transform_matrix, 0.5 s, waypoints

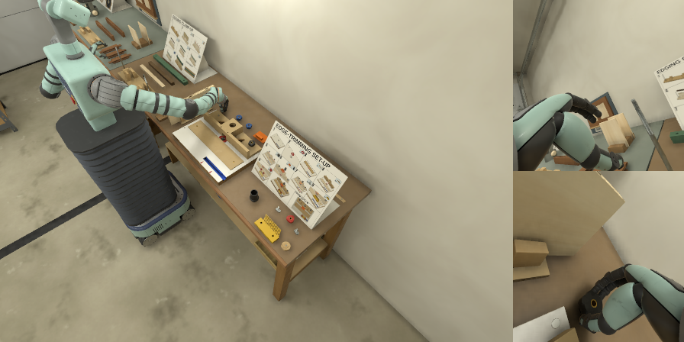R 594 -164 22, 0 0 -100, 87 49 0, 29, tips 13 17 104, 20 59 105, 6 59 105. L 254 619 172, 78 14 -61, -46 -54 -71, 60, tips 12 -3 104, 18 -76 105, 4 -76 105. Base. Camera -139 -1324 1182, 39 46 -80, 76 -65 0
right matrix: -0.489 0.872 0.001 0.594 0.872 0.489 0.001 -0.164 0.001 0.002 -1.000 0.022; gripper: 0.029; thumb: 0.013 0.017 0.104; index: 0.020 0.059 0.105; middle: 0.006 0.059 0.105
left matrix: 0.427 -0.458 0.779 0.254 -0.832 -0.537 0.141 0.619 0.354 -0.709 -0.610 0.172; gripper: 0.060; thumb: 0.012 -0.003 0.104; index: 0.018 -0.076 0.105; middle: 0.004 -0.076 0.105
base: 0.000 0.000 0.000

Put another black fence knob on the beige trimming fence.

right matrix: -0.489 0.872 0.001 0.593 0.872 0.489 0.001 -0.164 0.000 0.001 -1.000 0.080; gripper: 0.015; thumb: 0.014 0.031 0.101; index: 0.019 0.052 0.103; middle: 0.006 0.051 0.102
left matrix: 0.429 -0.461 0.777 0.253 -0.831 -0.539 0.138 0.619 0.355 -0.705 -0.614 0.172; gripper: 0.061; thumb: 0.013 -0.003 0.104; index: 0.018 -0.077 0.105; middle: 0.004 -0.077 0.105
